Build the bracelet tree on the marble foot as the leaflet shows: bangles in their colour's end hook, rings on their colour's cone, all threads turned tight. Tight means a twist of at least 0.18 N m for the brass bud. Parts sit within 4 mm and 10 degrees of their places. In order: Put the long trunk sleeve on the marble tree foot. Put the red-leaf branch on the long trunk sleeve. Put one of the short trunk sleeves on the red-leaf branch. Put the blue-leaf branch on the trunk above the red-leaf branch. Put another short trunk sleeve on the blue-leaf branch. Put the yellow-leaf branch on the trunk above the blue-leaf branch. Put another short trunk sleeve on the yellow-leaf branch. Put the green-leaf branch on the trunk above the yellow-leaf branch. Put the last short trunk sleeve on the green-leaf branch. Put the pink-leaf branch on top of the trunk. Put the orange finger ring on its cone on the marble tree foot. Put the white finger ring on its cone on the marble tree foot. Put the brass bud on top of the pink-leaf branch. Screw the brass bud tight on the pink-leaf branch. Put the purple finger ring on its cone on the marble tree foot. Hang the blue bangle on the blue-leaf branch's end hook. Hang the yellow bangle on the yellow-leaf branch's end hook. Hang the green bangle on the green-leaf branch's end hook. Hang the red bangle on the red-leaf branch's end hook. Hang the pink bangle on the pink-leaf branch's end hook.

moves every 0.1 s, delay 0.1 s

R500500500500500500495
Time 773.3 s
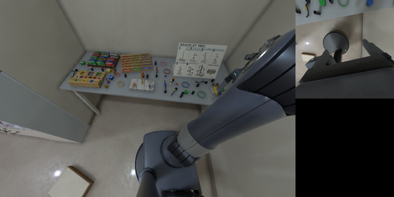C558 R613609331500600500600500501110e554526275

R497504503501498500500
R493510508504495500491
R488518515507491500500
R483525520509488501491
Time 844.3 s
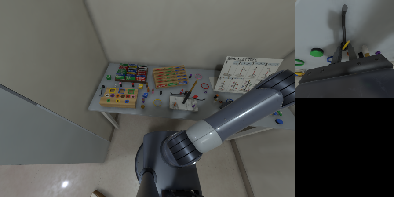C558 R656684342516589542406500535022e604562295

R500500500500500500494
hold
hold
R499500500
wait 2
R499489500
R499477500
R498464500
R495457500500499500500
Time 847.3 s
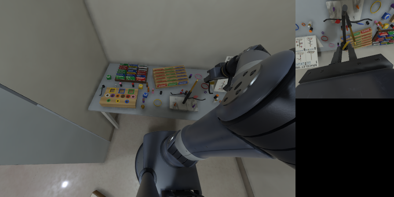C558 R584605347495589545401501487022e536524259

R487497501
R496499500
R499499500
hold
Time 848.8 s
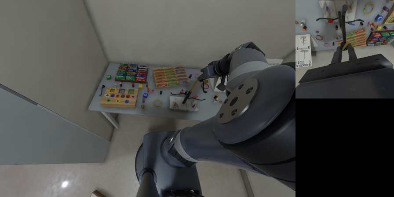C558 R577603347493589545401500484022e534524255

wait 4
R499501510
R498503519500501500500
R499508516
R500512507
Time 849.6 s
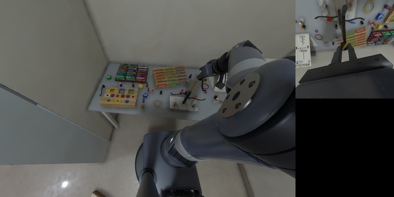C558 R576604351493589545401500485022e536524258

R500514502
R500514501
R500515500
R500516499
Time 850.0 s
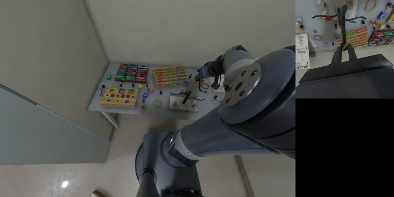C558 R576610353493589545401500485022e539524262

R500520499
R500527500
R500536500
R501541500
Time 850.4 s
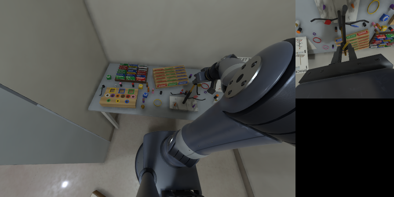C558 R576619353493589545401500485022e541524265

R501536500
R500528500
R500520500
R500513499
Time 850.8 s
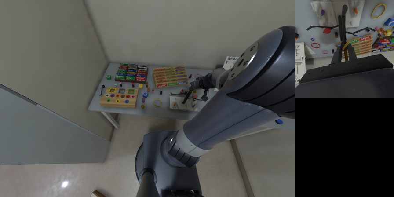C558 R576635353493589545401500485022e547525274

R500507499
hold
R500500500
hold
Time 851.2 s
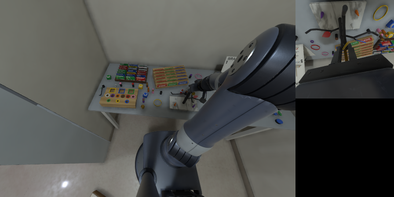C558 R576638353493589545401500485022e548526277

R500500500500500501513
hold
hold
hold
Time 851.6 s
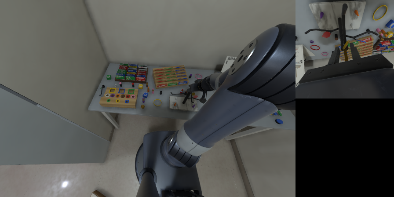C558 R576638353493589545401499485035e549526277

R500498499
R501490495
R501480493500499500500
R498472503500495500500
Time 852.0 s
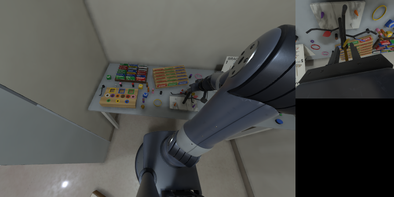C558 R576635352492589545401499485035e547525275

R493469517500490500500
R489471531500486500500
R487477539500483500500
R485483540500482500500
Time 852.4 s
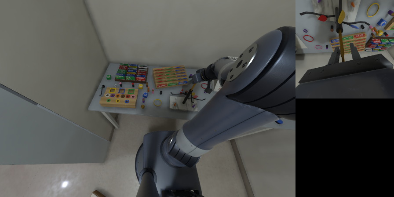C558 R572622363484589543406500465035e547525275

R483489536500482500500
R481498530500483500500
R479507523500483500500
R476516517501482500500
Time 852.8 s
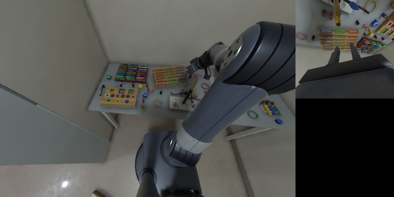C558 R563621377473589536419500441035e550528287

R474524511501483501503
R472533506500483501500
R472538502500483500504
R471540499501483500500
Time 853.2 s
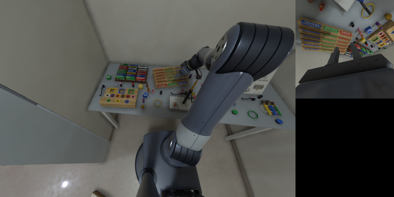C558 R553632380465589529435499424039e551531296

R472541498501483500500
R472543499500483500500
R472543500500483500500
R474542501500483500500
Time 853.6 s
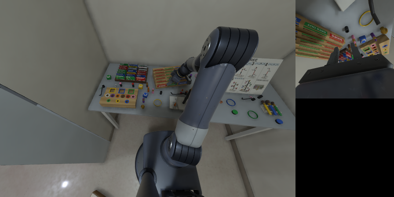C558 R540651380459589519457500410039e551538308

R478539500500484500500
R483532500500487500500
R489522501500491500500
R494512500
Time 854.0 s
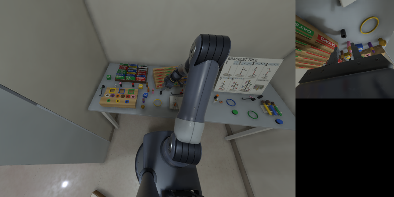C558 R531668381456589509479500402039e549549323

hold
R500499499501500500500
hold
hold
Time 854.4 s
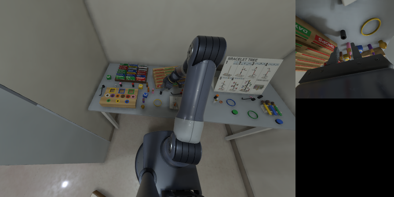C558 R530669381456589509480500402039e549550324

hold
hold
hold
R500499498
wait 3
R501508498
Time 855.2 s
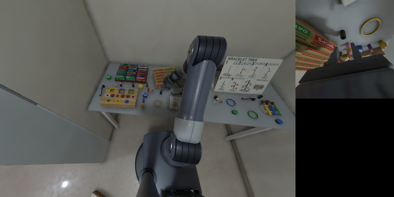C558 R530669381456589509480500402039e549549324

R501517497
R500521498
R500520499
R500519499500499500500
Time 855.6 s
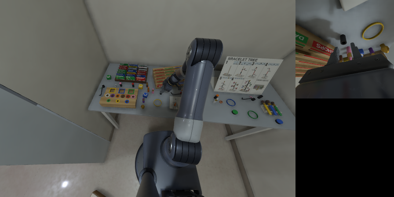C558 R530677380456589509480500402039e549554328

R500516499
R501509499
hold
R500499500
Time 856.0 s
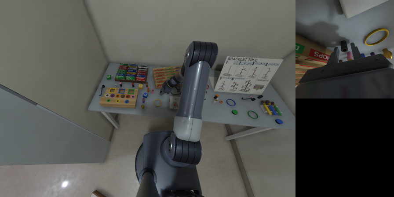C558 R531682380456589509481500402039e550557331

R500499500500500500476
hold
hold
hold
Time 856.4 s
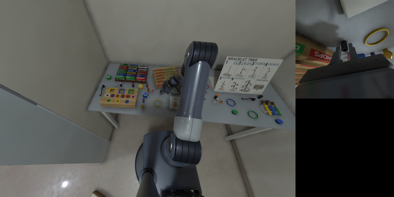C558 R530682380456589509481500402020e550557331

hold
hold
R500499499500500500495
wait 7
R500488499500500500504
R501475499500501500500
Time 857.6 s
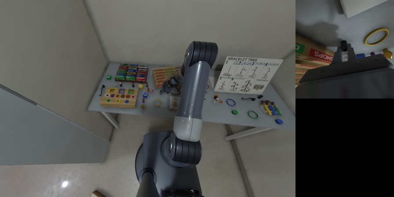C558 R530680380456589509481500402019e550556330

R503463497500503500500
R506456494500507500500
R512455490500512500500
R517458488500516501500
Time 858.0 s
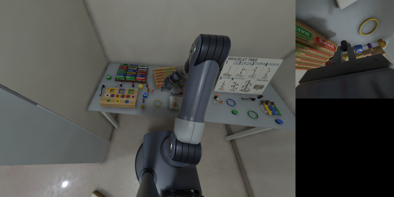C558 R533662378457589514470500405019e549544317

R518460487500518501500
R518461487500518500500
R518461486500518499500
R519462486500518500500
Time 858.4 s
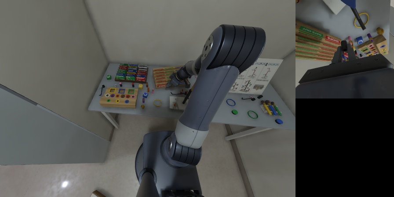C558 R541645372462589525445500416019e549533300

R519462487500518500500
R519462487500518500500
R518462486500518500500
R519462486499518500500
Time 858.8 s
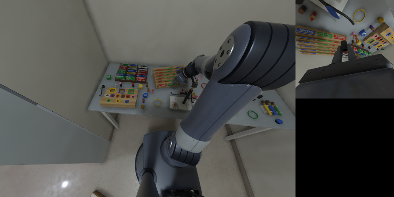C558 R549628367470589535424500435019e545526281

R519462486499518500500
R520462487500518500500
R520463487500518500500
R520464485500518500500
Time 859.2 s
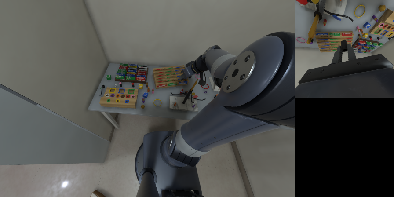C558 R558611361481589541409500458019e540524265

R521468484500518499500
R523474483500518499500
R526483481500518500500
R527493480500517500500
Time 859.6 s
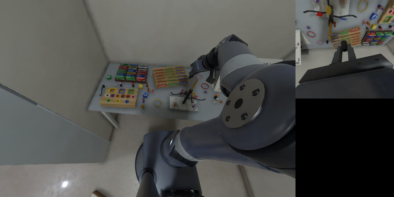C558 R567600354492589545402500482019e536524256

R523501482499513500500
R518504486499509500500
R510503492500505500500
R504501497
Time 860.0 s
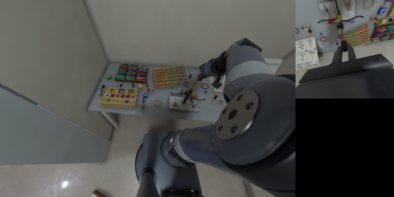C558 R576601347500589545400500500019e532524252

hold
hold
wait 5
R500501501500501500500
hold
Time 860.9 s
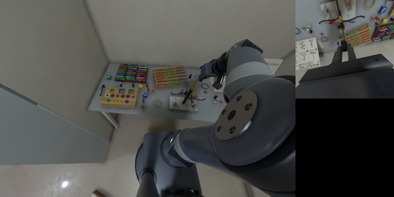C558 R576601347500589546400500500019e532524252

hold
hold
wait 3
R500501509
R500503518500499500500
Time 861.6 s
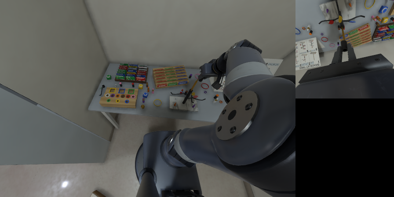C558 R576601347500589546400500501019e533524252

R501507515
R501511507
R500513503
R500514501
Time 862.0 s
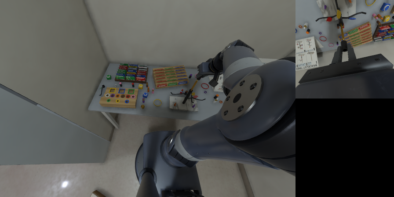C558 R576605353500589545400500500019e536524258

R500514500
R500514499
R500517499
R501521500
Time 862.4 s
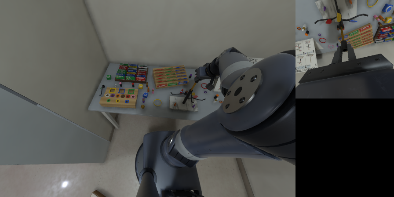C558 R576612353500589545400500500019e538524260

R500529500
R500535500
R500531500
R501525500
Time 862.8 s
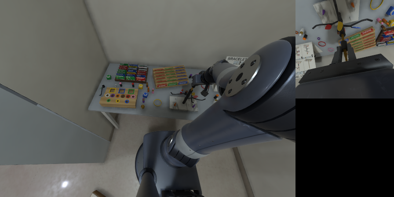C558 R576626353500589545400500500019e542524267

R500518499
R500513499
R500506500
hold
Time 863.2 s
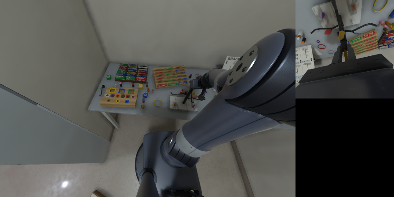C558 R576632353500589546400500500019e544524271

hold
R500500499500500500513
hold
hold
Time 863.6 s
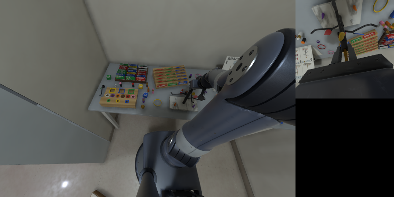C558 R576632353500589546400500500031e544524271

hold
R500498500
R500489495
R500478489500499500500
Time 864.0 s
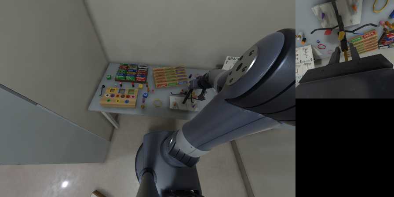C558 R576631352500589545400500500032e544524270

R500466482499495500500
R499460478497490500500
R493466481496485500500
R486478488496482500500
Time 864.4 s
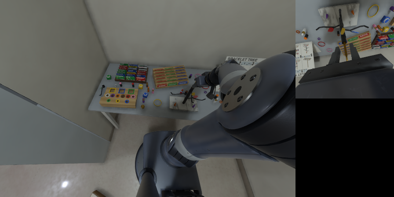C558 R575615344494590542401500486032e536524257

R478493498496481499500
R471506505495482499500
R466516510495481499500
R463522512496481498500
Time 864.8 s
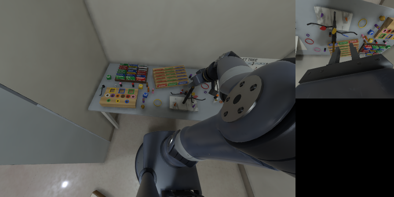C558 R563616345485593533409500459032e537524259

R461525513497482498500
R462525514497482498500
R463525515497482498500
R463525515497483498500
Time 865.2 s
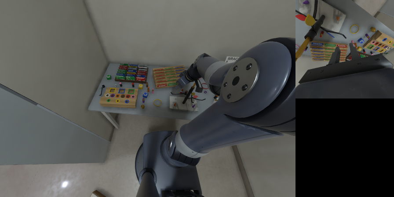C558 R548626350481595524422500437032e540524266

R470519511498486499500
R478514508499490499500
R490507504500495500500
R497502501
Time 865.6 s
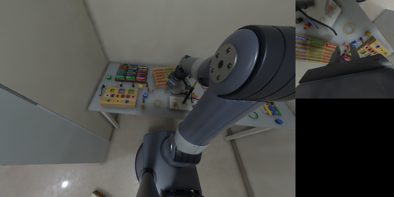C558 R536634355480596517435500424032e541525278

hold
hold
hold
hold
B502503500
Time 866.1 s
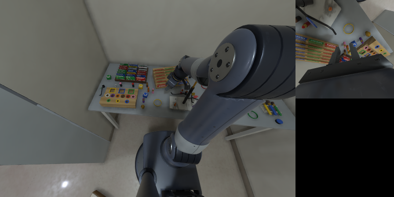C558 R536634355479596517435500424032e541525279

B510512500
B520524500
B528534500
B533540500
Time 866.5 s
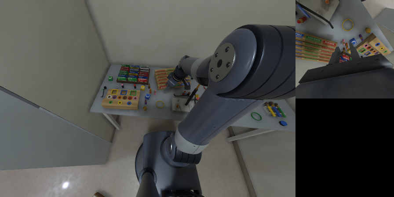C558 R535634355479596518435500424032e540525279

B533540500
B529535500
B522526500
B512514500
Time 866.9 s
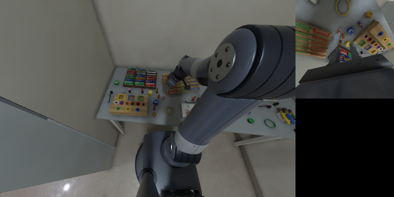C558 R536634355479596517435500424032e541525278

hold
hold
hold
hold
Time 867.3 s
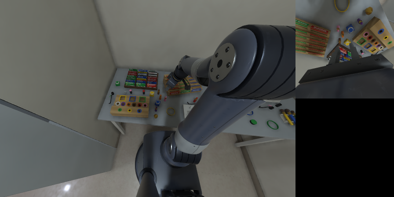C558 R536634355479596517435500424032e540525279

hold
hold
hold
R494501501500496499500
R488503502499492499500
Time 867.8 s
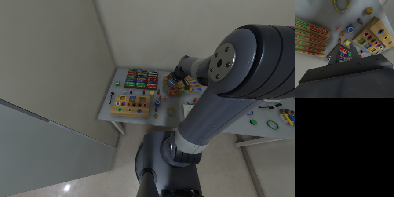C558 R536634355479596517435500424032e541525279

R481505502498488498500
R476507503498484497500
R474507504498482497500
R474508504498482496503
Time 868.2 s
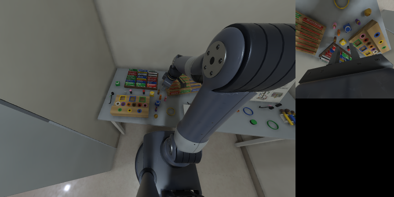C558 R526637357480597510453500412032e538527285

R473507505499482496500
R473507505499483497500
R473507504499482497500
R474507505499482496500
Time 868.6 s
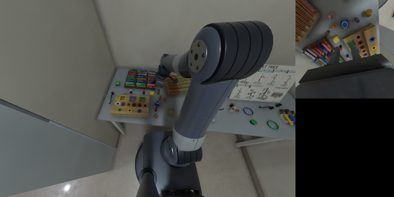C558 R516640359483599504475500403035e535529291

R474507505500483496500
R474508505500482497500
R475507505500482497500
R474507505501482496500
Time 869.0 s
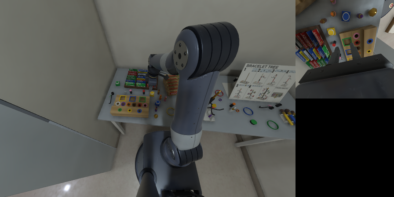C558 R503644361490599499506500400035e527533299

R473507505501482496500
R474507505501482497500
R475507506502483497500
R474507506502482496500
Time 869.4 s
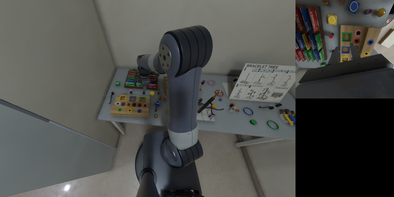C558 R492647363495600498530500405035e521536303

R474506505502482496500
R474507506502483497500
R474507506502482498500
R474506506503482497503
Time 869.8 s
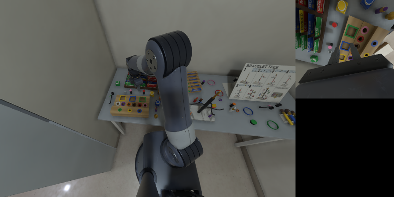C558 R480650366502600501555499417035e513541307

R474506506503482497500
R474507506503482498500
R474507507503482498500
R473507507504482498500
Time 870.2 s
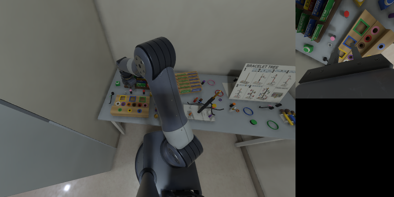C558 R467654370506600506578500438038e503547310

R473507507504482498500
R474506506504483499500
R473506506504482499500
R473506506504482499500
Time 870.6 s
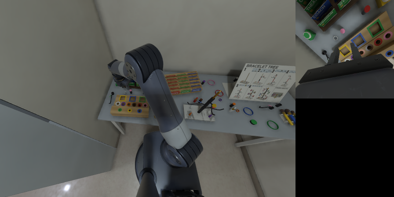C558 R455657373506599514592500461038e496552312

R473506507504483499500
R473506507504482499500
R473507506504482500500
R472506506504483501500
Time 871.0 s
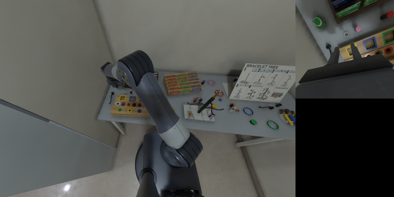C558 R444660376504598520599499485038e491557313

R472506506504483501500
R473506506505482500500
R473506506505482501500
R474505506504483501503
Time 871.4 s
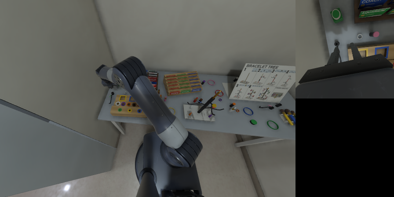C558 R430664379496596527599499515038e484564314

R479505505503487501500
R486503502502491501500
R493500501501495501500
R498499500
